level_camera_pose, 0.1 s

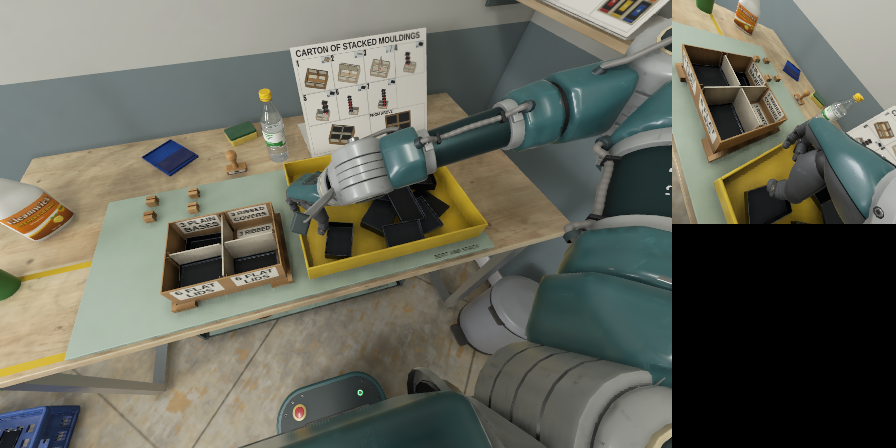R -56 437 307, -1 100 1, -75 -1 66, 34, tips 15 14 125, 15 80 125, 6 44 74, -10 40 66, -21 39 60. Base. Camera 576, 0 83 56, 100 0 0
R486609327499600501425499566034t500500500i500500500m500500500r500500500l500500500 B500500500

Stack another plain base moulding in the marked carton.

R498611331500600501448499585033
